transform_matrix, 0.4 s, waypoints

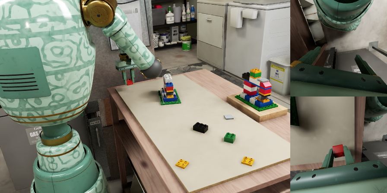R 406 -253 819, 1 -1 -100, -49 87 -1, 31. L 245 32 713, 0 0 -100, 0 100 0, 110. Base. Camera -903 -473 1321, 91 10 -41, 7 -99 -8
right matrix: -0.871 -0.492 0.008 0.406 -0.492 0.871 -0.005 -0.253 -0.004 -0.009 -1.000 0.819; gripper: 0.031
left matrix: -1.000 0.000 0.000 0.245 0.000 1.000 0.001 0.032 0.000 0.001 -1.000 0.713; gripper: 0.110
base: 0.000 0.000 0.000

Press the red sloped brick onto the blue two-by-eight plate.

right matrix: -0.945 -0.327 -0.009 0.342 -0.327 0.945 -0.005 -0.386 0.010 -0.002 -1.000 0.891; gripper: 0.021
left matrix: -1.000 0.000 0.000 0.245 0.000 1.000 0.002 0.032 0.000 0.002 -1.000 0.713
